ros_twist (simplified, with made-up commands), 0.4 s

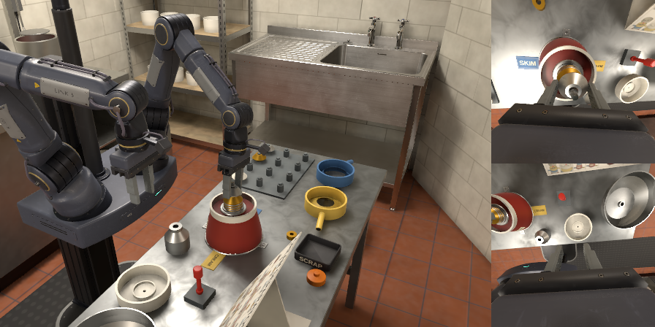R 401 -229 316, 0 0 -100, 1 -100 0, 40. L 470 61 174, 0 -17 -99, 1 -99 17, 57. Base. Camera 977 -809 839, -41 77 -50, 88 47 -1

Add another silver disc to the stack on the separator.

right_twist: {linear: {x: 0.000, y: -0.001, z: 0.000}, angular: {x: 0.00, y: 0.00, z: 0.00}}
right_gripper: {position: 0.040}
left_twist: {linear: {x: -0.001, y: 0.003, z: -0.051}, angular: {x: 0.34, y: 0.00, z: 0.00}}
left_gripper: {position: 0.070}
cmd_vel: {linear: {x: 0.000, y: 0.000}, angular: {z: 0.000}}
